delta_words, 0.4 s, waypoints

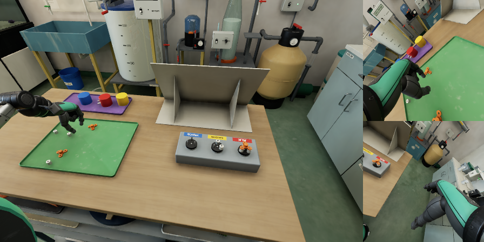R 413 274 163, 0 100 -1, 29 1 96, 96, tips 15 -12 123, 21 106 124, 4 106 125, -13 107 122, -28 104 102. L -413 462 495, 0 100 2, -26 2 -96, 15, tips 15 -25 125, 15 -68 125, 7 -44 74, -10 -40 66, -21 -39 59. Base. Head 17 39. Camera 531, -1 66 75, 100 1 0

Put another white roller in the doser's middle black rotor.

R right 0t500500500 L left 59 down 37 away 12 ccw 2t500501499i500500500m500500500r500499499l500500500 B500500500
